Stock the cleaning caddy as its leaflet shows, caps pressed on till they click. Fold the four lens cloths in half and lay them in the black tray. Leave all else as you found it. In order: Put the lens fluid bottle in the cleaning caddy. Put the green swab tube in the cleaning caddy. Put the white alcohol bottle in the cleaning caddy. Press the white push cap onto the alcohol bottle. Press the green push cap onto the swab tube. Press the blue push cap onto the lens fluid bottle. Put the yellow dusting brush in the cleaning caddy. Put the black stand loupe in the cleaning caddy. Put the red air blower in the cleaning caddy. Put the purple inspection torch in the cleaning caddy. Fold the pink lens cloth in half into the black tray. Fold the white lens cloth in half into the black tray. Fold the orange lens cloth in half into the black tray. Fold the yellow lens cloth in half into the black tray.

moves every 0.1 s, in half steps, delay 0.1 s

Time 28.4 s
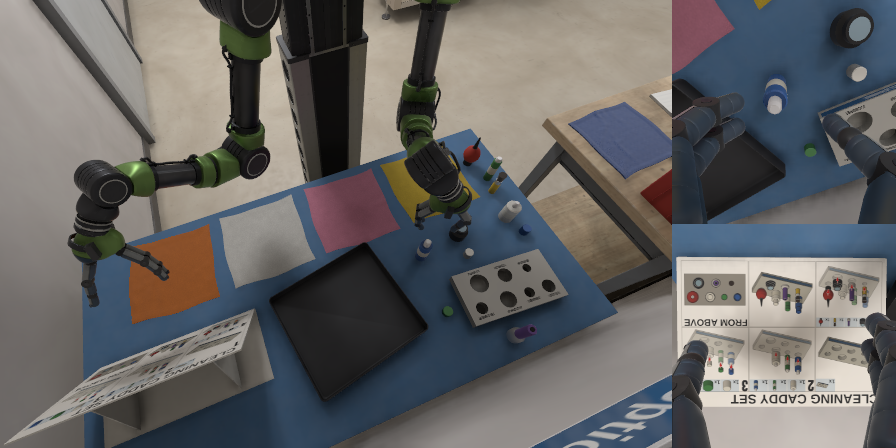C562 R381671304521583449590505544126t500425646i512574647m488574647e434671395 L560690347501600498597498477065t500542645i512459647m488459647e552671430

L489538485504500502500
L495530492
L496520496
L500510498
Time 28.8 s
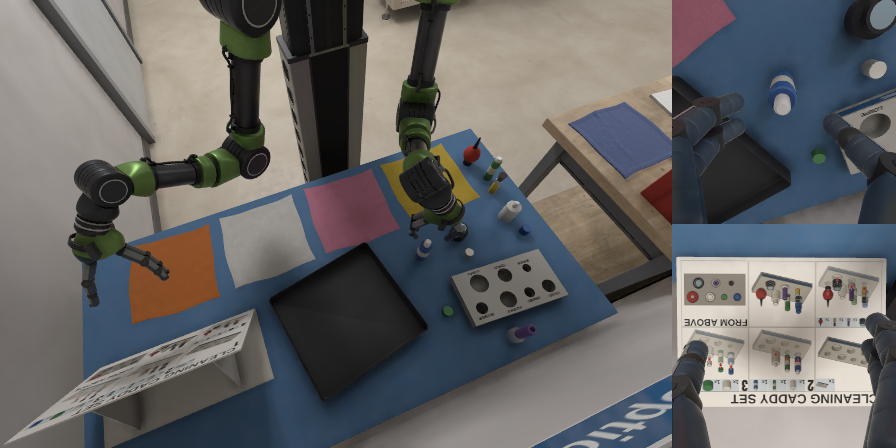C562 R381671304521583449590505544126t500425646i512574647m488574647e434671395 L559695345500600500597500477065t500542645i512459647m488459647e552670429

L500504502
L502500502
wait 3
L502506502t500495500i500504500m500504500
L500516502i500505500m500505500
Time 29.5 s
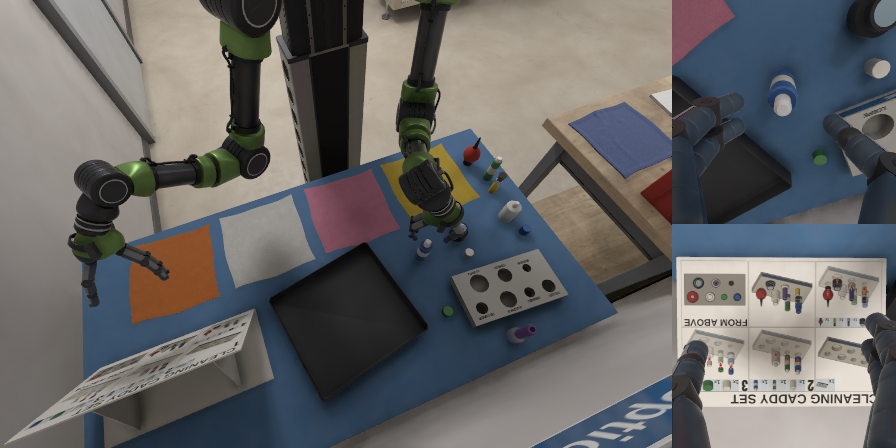C562 R381671304521583449590505544126t500425646i512574647m488574647e434671395 L558696345500600500597500477065t500542645i512459647m488459647e552670429

L500530502t500495500i500505500m500505500
L500540502t500496500i500505500m500505500
L502548502t500493499i500505499m500505499
L502550502t500498500i500502500m500502500
